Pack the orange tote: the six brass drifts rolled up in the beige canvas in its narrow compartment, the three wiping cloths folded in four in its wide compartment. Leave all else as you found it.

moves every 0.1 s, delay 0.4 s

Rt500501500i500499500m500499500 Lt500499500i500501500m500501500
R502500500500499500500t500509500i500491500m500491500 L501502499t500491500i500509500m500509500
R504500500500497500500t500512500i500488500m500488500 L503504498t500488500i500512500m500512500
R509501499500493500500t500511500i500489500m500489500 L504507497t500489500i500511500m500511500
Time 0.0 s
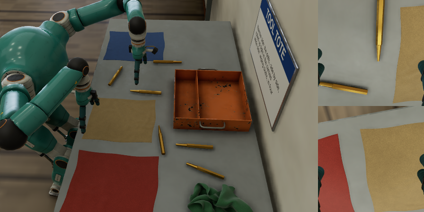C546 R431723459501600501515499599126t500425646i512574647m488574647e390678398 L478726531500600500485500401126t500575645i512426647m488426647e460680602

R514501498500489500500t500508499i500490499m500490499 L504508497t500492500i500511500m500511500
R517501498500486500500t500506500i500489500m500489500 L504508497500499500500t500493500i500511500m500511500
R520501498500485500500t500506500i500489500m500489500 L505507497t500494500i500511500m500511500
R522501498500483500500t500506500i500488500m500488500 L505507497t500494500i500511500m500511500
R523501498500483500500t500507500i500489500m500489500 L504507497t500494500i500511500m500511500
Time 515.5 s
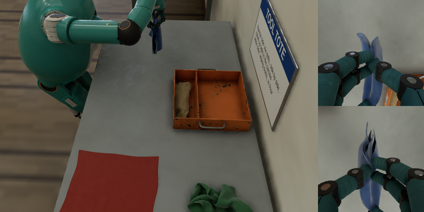C546 R495694573500600509400500503000t500493645i512509645m488506647e472659501 L496695600499600491600500497000t500504646i512494647m488496647e477655675

B508460501
B508460500
B508461500
B508462500
B508462500
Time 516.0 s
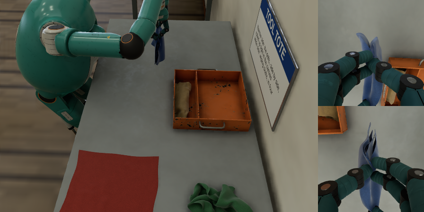C546 R498694554500600509400500503000t500493645i512509645m488506647e475659480 L499695580499600491600500497000t500504646i512494647m488496647e481655653

B508464500
B508465500
B507467500
B507469501
B506471501
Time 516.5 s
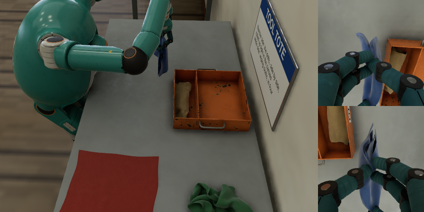C546 R502694531500600509400500503000t500493645i512509645m488506647e479659459 L503695557499600491600500497000t500504646i512494647m488496647e484655632

B506472500
B505475500
B505478500
B504480500
B503483500
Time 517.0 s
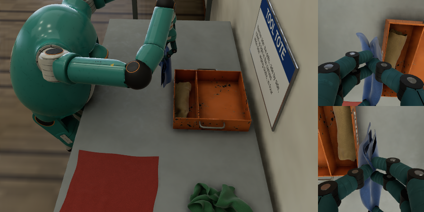C546 R506694514500600509400500503000t500493645i512509645m488506647e482659441 L506695540499600491600500497000t500504646i512494647m488496647e487655615

B503486500
B503489500
B502491500
B501494500
hold
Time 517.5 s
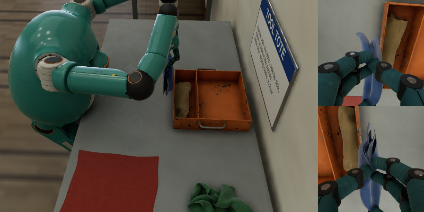C546 R508694502500600509400500503000t500493645i512509645m488506647e484659430 L508695528499600491600500497000t500504646i512494647m488496647e489655603

hold
hold
hold
hold
hold
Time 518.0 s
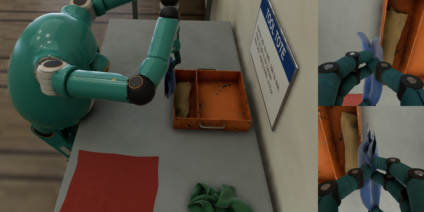C546 R508694497500600509400500503000t500493645i512509645m488506647e485659426 L509695524499600491600500497000t500504646i512494647m488496647e490655599

hold
hold
hold
R503500500 L503500500
R505500500500500499500 L505500500500500499500
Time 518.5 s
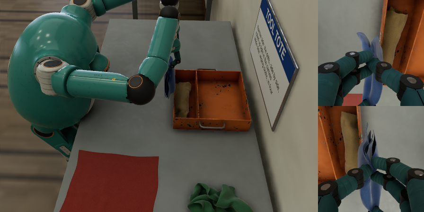C546 R508694498500600509400500503000t500493645i512509645m488506647e485659426 L509695524499600491600500497000t500504646i512494647m488496647e490655599

R508500500500500498500 L508500500500500498500
R511500500500500497500 L511500500500499497500
R514500500500500497500 L514500500500499497500
R517500500500500496500 L517500500500500496500
R520500500500501495500 L520500500500500495500
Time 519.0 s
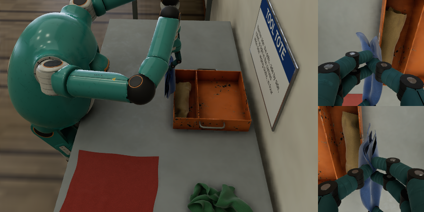C546 R509694498501600509400501503000t500493645i512509645m488506647e485659426 L510695524500600491600500497000t500504646i512494647m488496647e490655599

R522500500500501495500 L522500500500499495500
R525500501500500494500 L524500500500499494500
R527500501500500494500 L527500500500499493500
R529500501500500493500 L530500500499499493500
R531500500500500493500 L531500500499499493500
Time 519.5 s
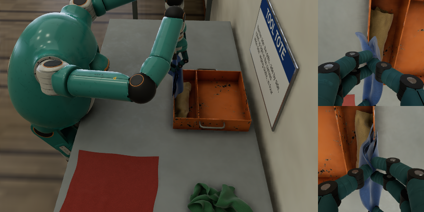C546 R516694498506599509400506503000t500493645i512508645m488506647e486660427 L517695524505599491600494497000t500504646i512494647m488496647e490655598

R531501500500501493500 L531500500500499493500
R531501500500501493500 L531500500500499492500
R531500500500500492500e502497508 L531500500500499492500
R531500501499500492500 L531500499500499492500
R531501501500501492500 L531500499500499492500
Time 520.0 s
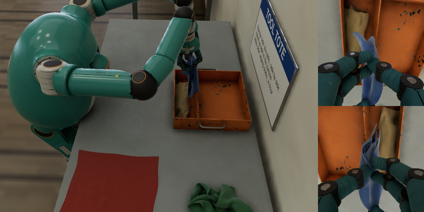C546 R533694498518598509402518504000t500493645i512508645m488506647e487660431 L534695524518598491598482499000t500504646i512494647m488496647e491656595

R531502500500501492500 L531501500500499491500
R531502500500501490500 L531502500499499490500
R531502500500501489500 L530502499499499490500
R529504500500501490500 L529503499500499490500
R528504500500500490500 L528504499500499489500
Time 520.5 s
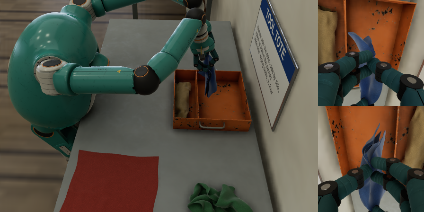C546 R550694498531595508405531505000t500493645i512508645m488506647e488659436 L551695524531595491595469500000t500504646i512494647m488495647e493656590

R526504499500500490500 L526504499499499490500
R524504500500501490500 L525504499499499491500
R522504500500501491500 L522504499500499492500
R520506500500501492500 L520506500500499492500
R517508499500501494500 L516507500500499493500
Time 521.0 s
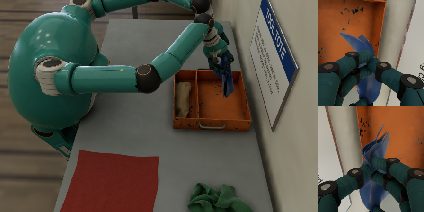C546 R565696498545589507411545506000t500493645i512508645m488506647e490662441 L566696524545589492589455502000t500504646i512494647m488495647e494658586

R513509500500500495500 L513509500500500495500
R510509500500500496500 L510510499499500496500
R507511500500500497500 L507511500499499497500
R505512500500500498500 L505511500500500498500
R504511500500500498500 L504511499500500498500
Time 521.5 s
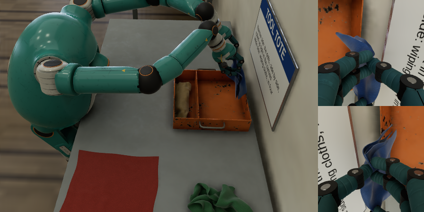C546 R577698498559581506419558507000t500493645i512508645m488506647e491665443 L578699524558581492581442503000t500503646i512494647m488495647e495662584

R503510500 L502510499
R502509500500500499500 L502509500500500499500
R501507500e500500499 L502507500
R501505500 L501506500
hold
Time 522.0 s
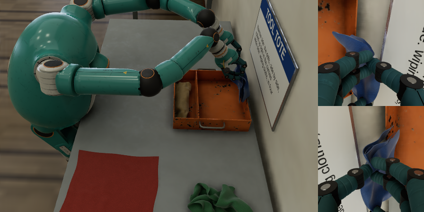C546 R582704498563577506422563507000t500493645i512508645m488506647e491669444 L583704524563577492578437503000t500503646i512494647m488495647e495665583

R500501500
hold
hold
hold
hold
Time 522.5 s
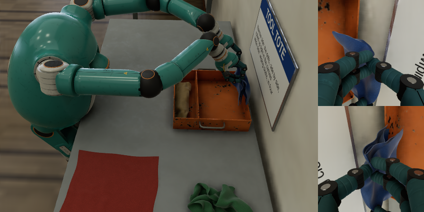C546 R583707497564577506423564507000t500493645i512508645m488506647e491670444 L583708524564577492577436504000t500503646i512494647m488495647e495667583

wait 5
R498500500500500502500 L498500500500500502500
R495500500500500504500 L495500500500500504500
R492499500500500507500 L492499500500501507500
R490500500500499509500 L490500500500501509500
R491503501500499508500 L492504500500500508500
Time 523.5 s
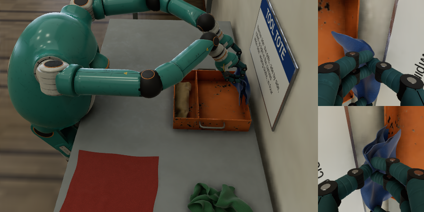C546 R583707497564577506423563507000t500493645i512508645m488506647e491670444 L583708524564577492577437504000t500503646i512494647m488495647e495667583

R494508500500500506500 L494508500500500506500
R497512500 L497513501501500504500
R499515500500500501500 L499515500
R500516500 L500516500500500500500
R501515500 L500515500
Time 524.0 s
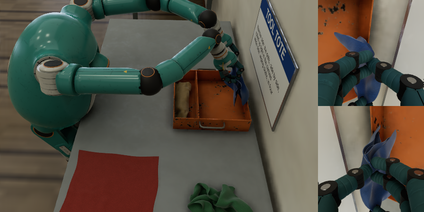C546 R578709498553584506415553507000t500493645i512508645m488506647e491668445 L579709524553584491585447503000t500504646i512494647m488495647e495666582

R501514500500500499500 L501514500500500499500
R500513500 L501513499
R500511500 L501511500500500499500
R501508500 L501509500
R501507500500500499500 L501507501
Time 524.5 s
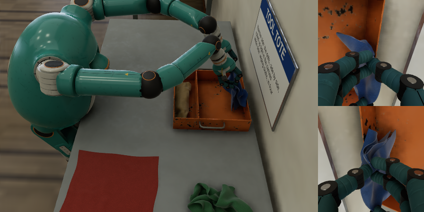C546 R578716498552585506414551507000t500493645i512508645m488506647e491672446 L578716524551586492586449503000t500504646i512494647m488495647e496670581

R500506500 L500505500
L500503500
R500501500
hold
hold
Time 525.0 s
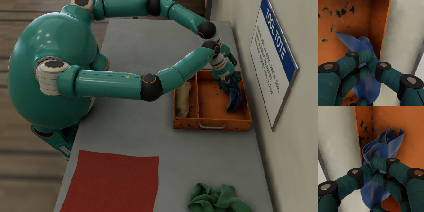C546 R578721498553585506415553507000t500493645i512508645m488506647e491675445 L579722524552585491585448502000t500504646i512494647m488495647e496673581

hold
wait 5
R501498500 L501498500500500499500
R502495500 L502495500
R503492500500500499500 L503492500
R503491500 L503491500500499499500
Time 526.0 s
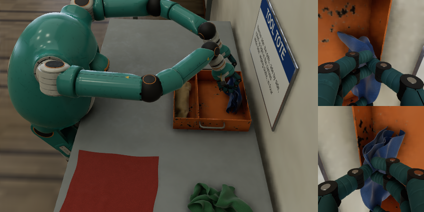C546 R578722498553585506415553507000t500493645i512508645m488506647e491676445 L579722524552585491585448502000t500504646i512494647m488495647e496673582

R505491500500500498500 L504491500500499498500
R507492500500500498500 L506493500500500498500
R509494500500500498500 L509495500500500498500
R509497500500500498500 L510497500500500498500
R508499500500500497500 L509498499500500497500
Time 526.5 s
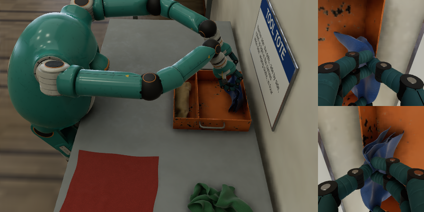C546 R579719498554584506416553507000t500493645i512508645m488506647e491674446 L580719524553584492585447503000t500504646i512494647m488495647e496672581

R507499500 L507499499
R506499500500500498500 L506499500499500498500
R505499500 L505499500
R503500499 L503500500500499499500
hold
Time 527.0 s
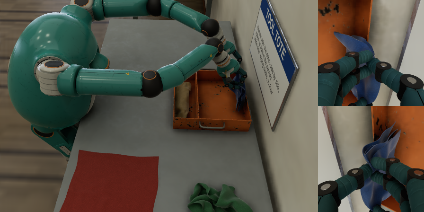C546 R584716498557582506418557507000t500494645i512508645m488506647e492674448 L585717524557582492582443503000t500503646i512494647m488495647e496671579

hold
hold
hold
hold
R499502500 L498502500
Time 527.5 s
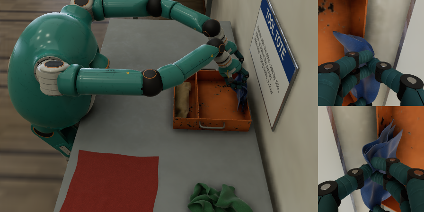C546 R586716497558581506419558507000t500494645i512508645m488506647e492674450 L587717524558581492581442504000t500503646i512494647m488495647e496671577

R497504500 L497504500500500501500
R495506500500500501500 L496506501
R494507500500500502500 L494507500500501502500
R492507500500500503500 L492508500500501503500
R491507500500500503500 L491507501500500503500
R490506500500500503500 L490507501500500503500
R490507501500500504500 L490507501500500504500
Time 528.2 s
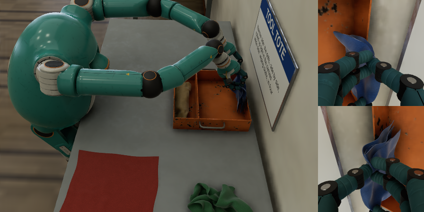C546 R584718497558581506418557507000t500494645i512508645m488506647e492675449 L585718524558581492582443503000t500503646i512494647m488495647e496672578

R490507500500500504500 L490507500500500505500
R490508500500499504500 L490507500500500504500
R491508500500499504500 L491508500500500504500
R492508500500500505500 L491508500500501504500
R492507501500500504500 L492508500500501504500
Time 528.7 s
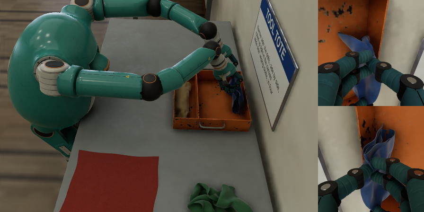C546 R580721497553584506415553507000t500494645i512508645m488506647e491676446 L580722524553584491585447503000t500504646i512494647m488495647e496673581

R493507501500499504500 L493507501500500504500
R494506500500499503500 L494506500500500503500
R495505500500500503500 L495505500500500503500
R495504500 L496504500
R496504500500500501500 L497503500500500502500
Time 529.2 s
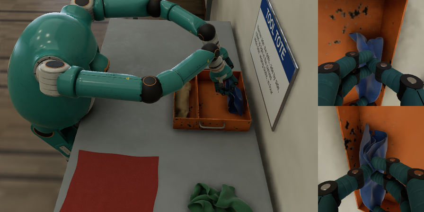C546 R575726498546588507411546506000t500494645i512508645m488506647e491677445 L575727524546589491589454502000t500504646i512494647m488495647e496675582

R498503499500500501500
hold
hold
R500499501
hold
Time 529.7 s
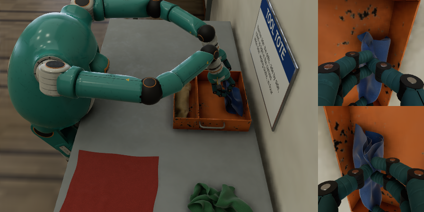C546 R572729498543590507410542506000t500494645i512508645m488506647e491679445 L573729524542590491591458502000t500504646i512494647m488495647e496676582

hold
R500499501
hold
hold
hold
R500498500 L499498500
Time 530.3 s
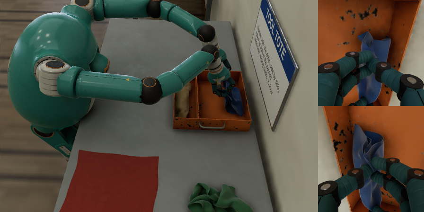C546 R572729498542590507409542506000t500494645i512508645m488506647e491679445 L573729524542591491591458502000t500504646i512494647m488495647e496676582

R500495500500500501500e500493500 L499495500
R499491500 L499491500500500501500
R499488499500500501500 L498488500
R498485500500500502500 L498485500500500502500
R498484500500500502500 L498484500
R496482501500499503500 L497482499500500503500
R494482500500499504500 L494482501500500504500
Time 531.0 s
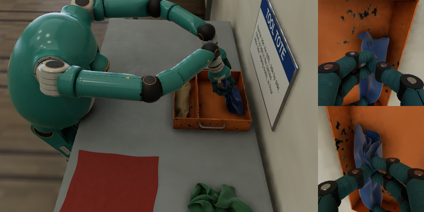C546 R572726498542591507409541506000t500494645i512508645m488506647e491676445 L572727524541591491591459501000t500504646i512494647m488495647e496675582

R489485500500499506500 L489485500500501507500
R484490500500499508500 L485490501501501508500
R482492501500499510500 L481493500501501510500
R481495500500500511500 L480495501500501510500
R481497500500500510500 L481497500500501509500
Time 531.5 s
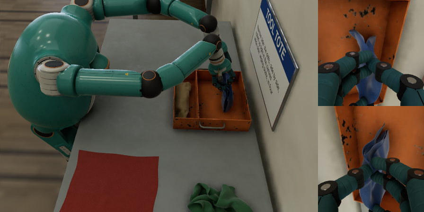C546 R570717498537593507407537505000t500494645i512508645m488506647e491672446 L570718524537593491593463501000t500504646i512494647m488495647e496670581

R482498500500499508500 L482499501500500508500
R483500500500499507500 L484499500500500507500
R485501500500500506500 L485501501500500506500
R487502500500500505500 L487502500500501506500
R488502500500499504500 L488502501501501505500
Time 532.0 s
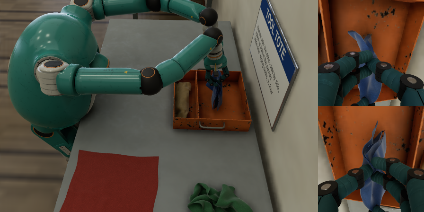C546 R561714498522597508403522504000t500494645i512508645m488506647e491669446 L561715524522597491597477499000t500504646i512494647m488495647e496667582

R490502500500500504500 L490502500501500504500
R491502500500500503500 L492502501500500503500
R493501501500500502500 L494502501500500502500
R495501500500500502500 L495501500500500502500
hold
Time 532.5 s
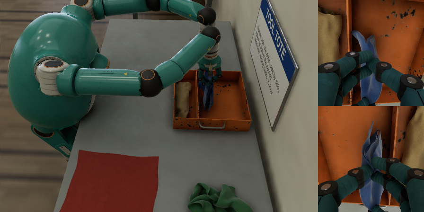C546 R552714498511599508401511503000t500494645i512508645m488506647e491670444 L552715524510599491599490498000t500504646i512494647m488495647e495667583

L499500500
hold
hold
hold
hold
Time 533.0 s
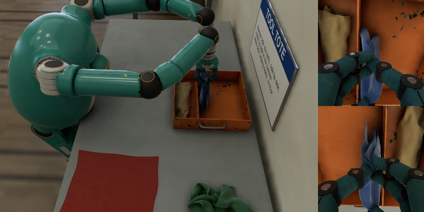C546 R549715498507599508400507503000t500494645i512508645m488506647e491670443 L549716524506599491600493498000t500504646i512494647m488495647e495668584

hold
hold
hold
hold
R501502500 L501502500
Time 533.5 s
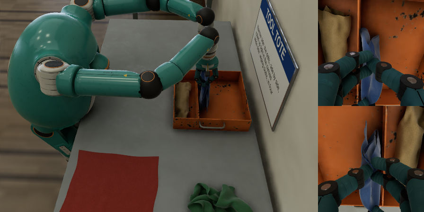C546 R549715498507599508400507503000t500494645i512508645m488506647e491670443 L549716525506599491600493498000t500504646i512494647m488495647e495668584

R502504500500500499500 L502505499500500499500
R505506500500500498500 L504507499500500498500
R507507500500500497500 L507507500500500497500
R509507500500500496500 L510506500500499496500
R511507500500500495500 L512506500500499495500
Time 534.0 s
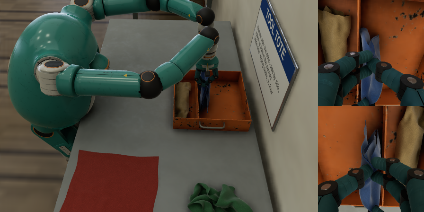C546 R549715498507599508400507503000t500494645i512508645m488506647e491670443 L549716525506599491600493498000t500504646i512494647m488495647e495668584

R513506500500500495500 L513506499499499494500
R514506499500501495500e500500501 L513506500499500494500
R514506499500501494500 L513506500500500495500
R513506500500501494500 L513506500500499495500
R513507500500500494500 L513506499500499494500
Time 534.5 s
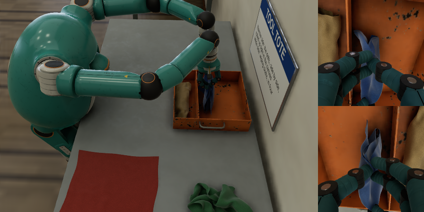C546 R552718499512599508401512503000t500494645i512508645m488506647e491672444 L553719524511599491599488499000t500504646i512494647m488495647e495670583

R513507500500500494500 L513507500500499494500
R513508500500500495500 L513508500500500494500
R512508500500501495500 L512509499500500495500
R510509500500501495500 L510509499499499495500
R509509500500500495500 L509509499499499496500
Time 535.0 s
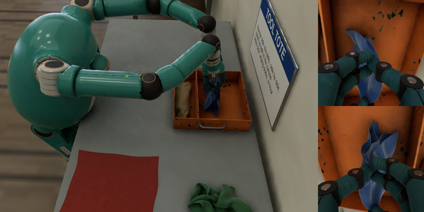C546 R560722498522597508402522504000t500494645i512508645m488506647e491673445 L560722524521597491598478500000t500504646i512494647m488495647e496672583

R508509500500500496500 L508508501500500496500
R507508500500500497500 L507508500500500497500
hold
R501501500
hold
